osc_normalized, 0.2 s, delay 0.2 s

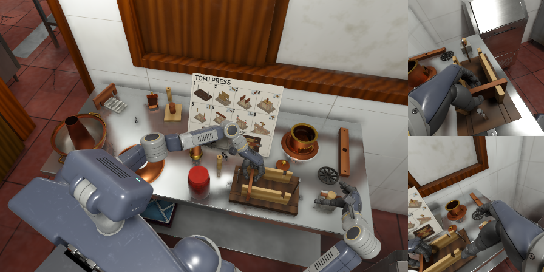R 538 -456 267, 35 68 -64, 89 -45 0, 96, tips 15 -12 123, 21 106 124, 4 106 125, -13 107 122, -28 104 102. L 553 -172 92, -36 -16 -92, -37 93 -1, 21, tips 15 -29 125, 23 -65 126, 6 -65 125, -10 -40 65, -21 -38 58. Base. Camera -71 -349 1179, 51 34 -79, 53 -85 -2

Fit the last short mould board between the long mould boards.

[0.000, 0.000, 0.000, 0.000, 0.000, 0.000, -1.00, 0.000, 0.000, 0.000, 0.000, 0.000, 0.000, 0.000, 0.000, 0.000, 0.000, 0.000, 0.000, 0.000, 0.000, 0.000, 0.002, 0.000, 0.057, 0.000, 0.000, 0.000, 0.55, 0.000, 0.000, 0.000, 0.000, 0.000, 0.000, 0.000, 0.000, 0.000, 0.000, 0.000, 0.000, -0.002, -0.006, 0.004, 0.000, 0.000, 0.000]
